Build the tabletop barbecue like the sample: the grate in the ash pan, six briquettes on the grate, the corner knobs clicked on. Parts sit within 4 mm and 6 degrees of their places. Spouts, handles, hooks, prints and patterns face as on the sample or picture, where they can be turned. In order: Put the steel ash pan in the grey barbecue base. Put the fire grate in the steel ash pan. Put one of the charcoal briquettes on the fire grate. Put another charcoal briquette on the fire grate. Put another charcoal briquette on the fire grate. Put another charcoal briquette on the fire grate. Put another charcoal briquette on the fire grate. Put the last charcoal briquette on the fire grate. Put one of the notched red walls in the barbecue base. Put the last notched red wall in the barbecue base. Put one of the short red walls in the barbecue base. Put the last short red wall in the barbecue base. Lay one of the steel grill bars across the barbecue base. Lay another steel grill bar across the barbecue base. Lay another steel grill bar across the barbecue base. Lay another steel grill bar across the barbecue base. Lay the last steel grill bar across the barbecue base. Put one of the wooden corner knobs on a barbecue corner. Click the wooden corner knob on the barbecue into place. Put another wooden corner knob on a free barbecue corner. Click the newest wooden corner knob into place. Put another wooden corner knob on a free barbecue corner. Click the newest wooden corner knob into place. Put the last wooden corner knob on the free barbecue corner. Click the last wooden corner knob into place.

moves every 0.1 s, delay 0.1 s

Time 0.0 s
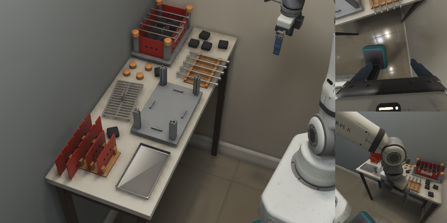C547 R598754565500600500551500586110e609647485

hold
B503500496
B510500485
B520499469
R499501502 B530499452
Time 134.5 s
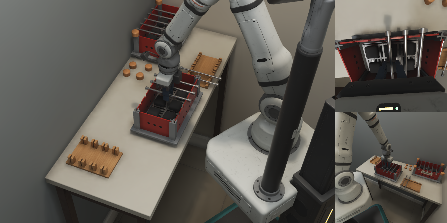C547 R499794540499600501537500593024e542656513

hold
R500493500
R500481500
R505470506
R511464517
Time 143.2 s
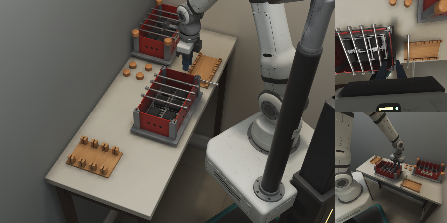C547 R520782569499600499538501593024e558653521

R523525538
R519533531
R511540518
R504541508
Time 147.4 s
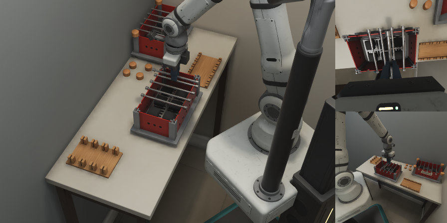C547 R503776540500600500538500593007e555649504

R475510460
R479513467
R486515477
R492512488
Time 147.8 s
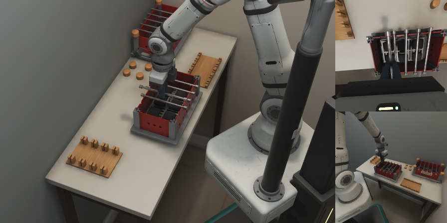C547 R493781524500600500537500593007e548651501

hold
hold
hold
R500510500
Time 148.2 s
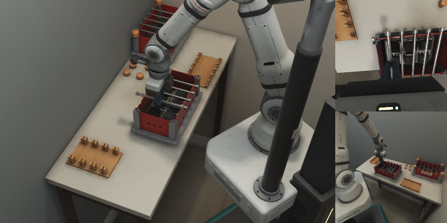C547 R492783522500600500537500593007e546651501

R500520499
R500521499
R500516500
R501513500
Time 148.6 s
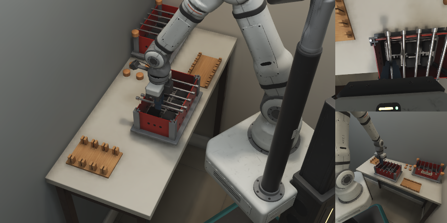C547 R492790522500600500537500593007e540655503

R501511500
R500506500
hold
hold
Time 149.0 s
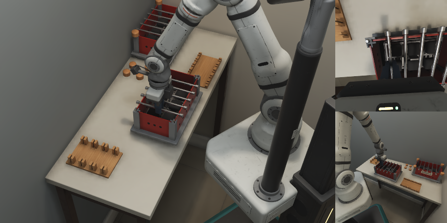C547 R492794522500600500537500593007e538656504

R500501500500500499528
hold
hold
hold
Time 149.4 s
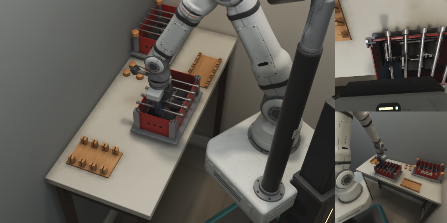C547 R492794522501600500537500593021e538656504

hold
hold
R500493500
R500482501500500501500
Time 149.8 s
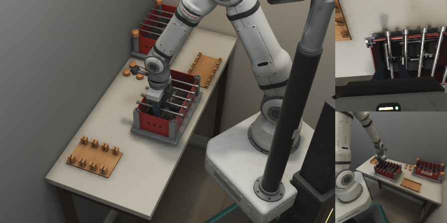C547 R492794522501600500537500593035e538656504

R498474511501501502500
R493472527501502503500
R488477542502502503500
R487485550502502503500
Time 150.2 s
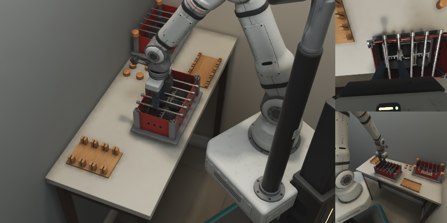C547 R490783530497600501539500592035e545653505

R487492552502503504500
R486496553503503504500
R485500553503502504500
R485503553503502504500
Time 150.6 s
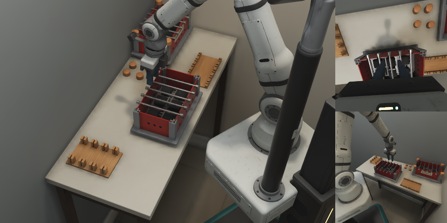C547 R484780553492600504542500591035e543656515

R485506553503503504500
R485509552503503504500
R484512550502502504500
R484516549502502505500
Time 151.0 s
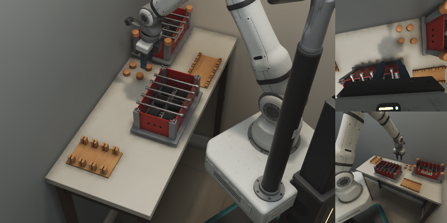C547 R478783575487599508545499589035e538664527

R484520548503503505500
R483525545503503504500
R483531540502502504500
R483537533502502504500
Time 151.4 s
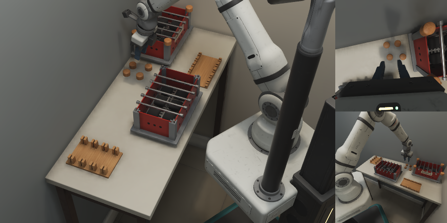C547 R471793595481598511549499587035e532677540

R486536524502502504500
R489529513502502503500
R494518506502501502500
R498508501
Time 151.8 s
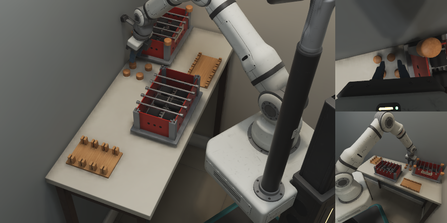C547 R466807604477596514551500586035e527687547

hold
hold
hold
hold
R497508501
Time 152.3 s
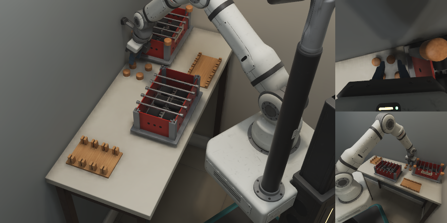C547 R465808605476596514551500586035e527687547

R495517502
R494521503
R495518503500500501500
R498510501
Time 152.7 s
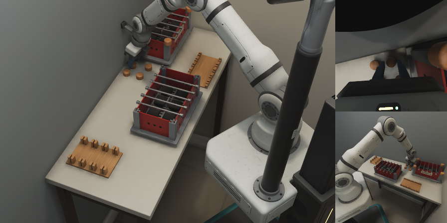C547 R463814606476596514551500586035e524694549

hold
hold
hold
R500500500500500500491
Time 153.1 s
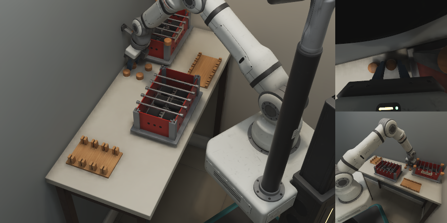C547 R463816606476596514551500586035e524694549

hold
hold
hold
R500498500
R503490498500502500496
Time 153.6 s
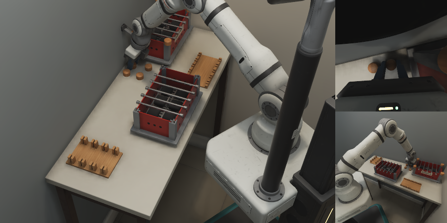C547 R463816606476596514551500586029e524694549

R507481495500504500500
R513471489500508499500
R518466483499512499500
R523464479499514499500
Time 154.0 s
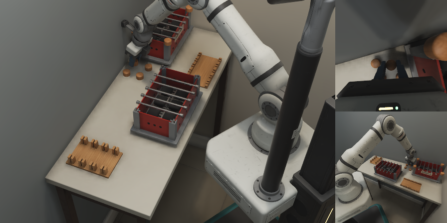C547 R467807603478596516558500581029e528683544

R525466476499515499500
R526468474500515499500
R527469473500515500500
R528470473500515500500
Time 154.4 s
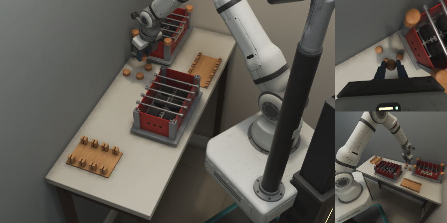C547 R478793592482596521575500566029e537668532

R528472472500515500500
R527473472500515500500
R525475474500514500500
R520481480500511500500
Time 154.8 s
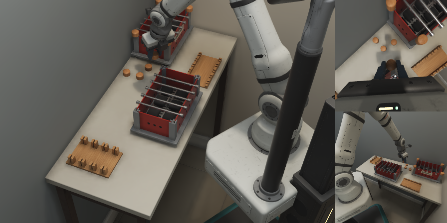C547 R489780580486596524588500548029e547656520

R513488486500507500500
R506494493500504499500
hold
hold
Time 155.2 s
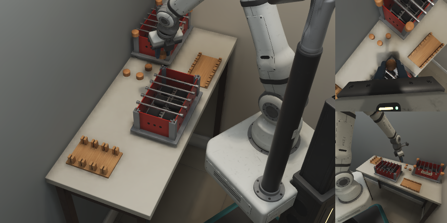C547 R494776575489596526592500540029e550654516

hold
R500512500
R500523500
R500525501
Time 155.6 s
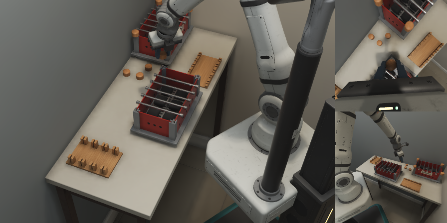C547 R494779575489596526592500540029e548655518

R500519501499500501500
R501515499
R501512499
R500507500
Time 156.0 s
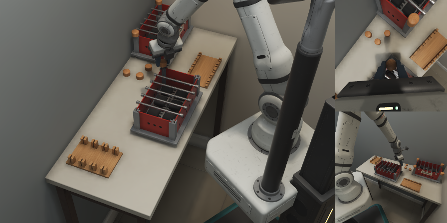C547 R494787575488596525592501540029e544658522

R500502500
hold
hold
R500501500500500500510
R500501500500500500509
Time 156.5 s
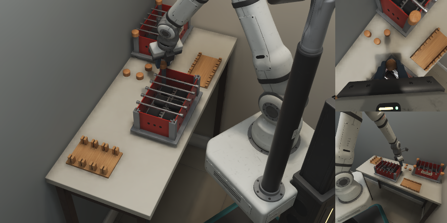C547 R494788575488596525592501540029e544658522

hold
hold
hold
hold
R500498500499500499500
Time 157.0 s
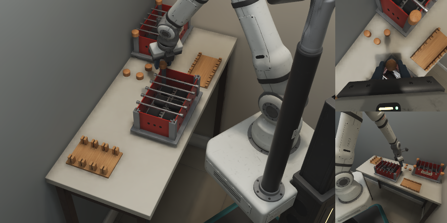C547 R494788575488596525592501540038e544659522

R500497500497500498500
R501495499493500497500
R501493498490500496500
R501492498489500495500
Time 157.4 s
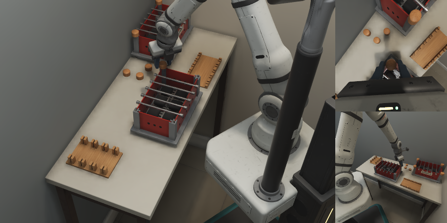C547 R495787575492598518592500540038e544659523

R500492499488500495500
R500493500490500496500
R500495500492500497500
R500496499495500498500
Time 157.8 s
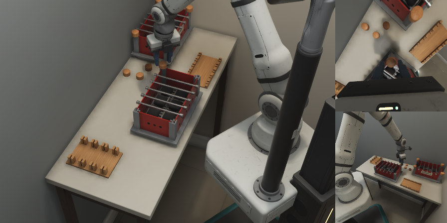C547 R495784575498600503592501540038e544661526

hold
R500500500
hold
hold
R500500500500500500462
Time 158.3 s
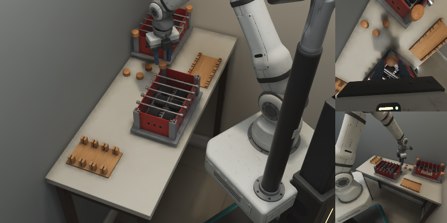C547 R494783575499600500592501539038e543661526

hold
hold
hold
hold
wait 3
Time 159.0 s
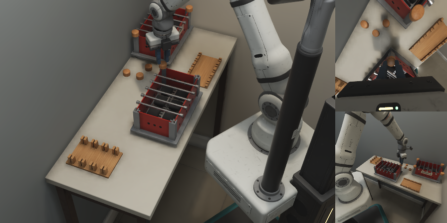C547 R494783575499600500592501539011e543661527

hold
hold
R500502500
R500508500
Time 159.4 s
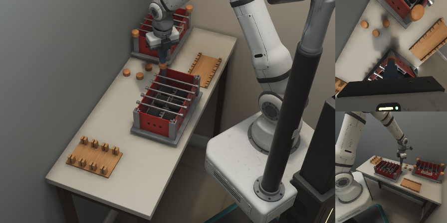C547 R494784575499600500592501539000e543661527

R501512500
R501514500
R501517500
hold
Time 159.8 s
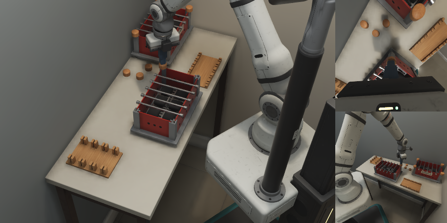C547 R494784575498600500592501539000e543661527

hold
R501506500500500499540
R499497502500501499540
R494490512500505499540
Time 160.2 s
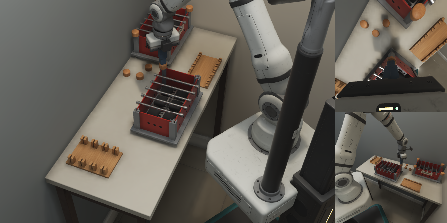C547 R494784575500600500592500539009e543661527

R488488524502509500535
R483504532502512500500
R481522535502513501500
R481533534502513501500
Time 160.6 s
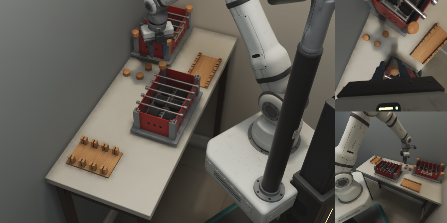C547 R488786587500600502597500524044e538668534

R483535531503513501500
R484537528503513501500
R487537525502512501500
R491531518502509501500
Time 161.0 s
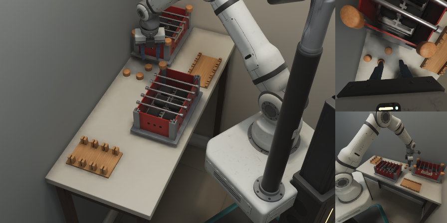C547 R481802599500600505600500505044e530682544

R495522510502506500500
R498511503501504500500
hold
hold
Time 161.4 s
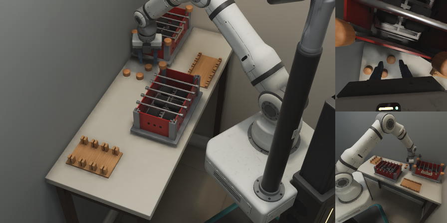C547 R480808602500600506600500498044e527687547

hold
hold
R500509501
R500518501
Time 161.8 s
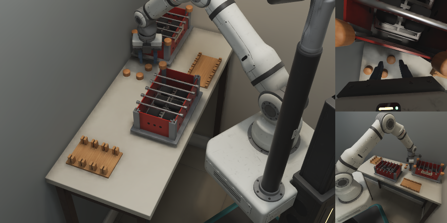C547 R480809602500600506600500498044e527688548

R501522501
R501518501
R500510501
R500504500
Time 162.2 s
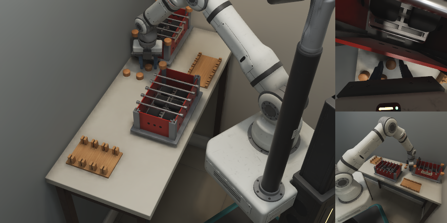C547 R480817603500600506600500498044e525693550

hold
hold
R500499500500499500482
hold
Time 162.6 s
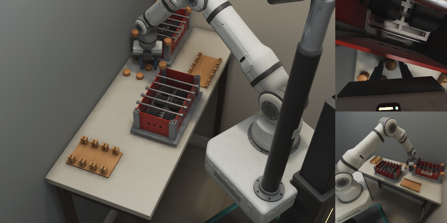C547 R480817603500600506600500499044e525693550

hold
hold
hold
hold
R500498500500500500496
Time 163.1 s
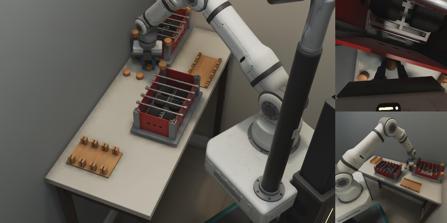C547 R480817603500600506600500499029e525693550

R500489499
R501477497
R504464494500499500500
R508457491500498500500
